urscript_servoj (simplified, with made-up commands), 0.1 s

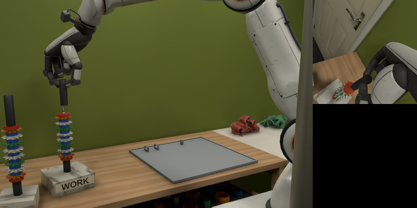R joints -37 19 75 -16 57 -12, 608 436 319, -1 2 -100, 83 56 0, 7, tips 25 45 154, 26 83 157, 9 64 89, -15 61 80, -31 59 72. Torso joints 460. Base. Camera -384 588 448, 89 -42 -19, -43 -90 -1
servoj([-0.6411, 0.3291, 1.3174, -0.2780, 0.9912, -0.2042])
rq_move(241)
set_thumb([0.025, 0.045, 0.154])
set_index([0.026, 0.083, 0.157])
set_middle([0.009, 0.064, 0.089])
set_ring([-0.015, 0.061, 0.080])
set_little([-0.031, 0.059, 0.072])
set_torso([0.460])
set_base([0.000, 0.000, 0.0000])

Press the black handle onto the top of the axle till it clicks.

servoj([-0.6508, 0.3305, 1.3211, -0.2838, 0.9847, -0.1892])
rq_move(255)
set_thumb([0.026, 0.055, 0.151])
set_index([0.027, 0.073, 0.152])
set_ring([-0.015, 0.061, 0.079])
set_little([-0.030, 0.059, 0.072])
set_base([0.000, 0.000, -0.0001])
